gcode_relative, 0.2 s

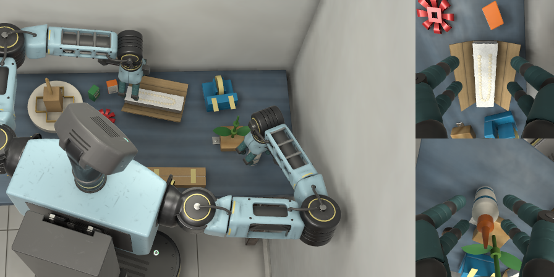R 376 -338 857, 0 0 -100, -76 65 0, 44, tips 19 -30 131, 19 30 131, -19 30 131, -19 -29 131. L 455 53 879, 1 0 -100, 99 11 1, 61, tips 19 39 131, 19 -39 131, -19 -39 130, -19 39 131. Base. Camera -336 -277 2667, 36 4 -93, 29 -96 7

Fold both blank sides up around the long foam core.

T1 G91 G1 X0.0 Y-0.4 Z32.2 A0.3 B0.1 C-0.1 S44.4
T2 G91 G1 X0.0 Y0.0 Z0.0 A0.0 B0.0 C0.0 S61.7
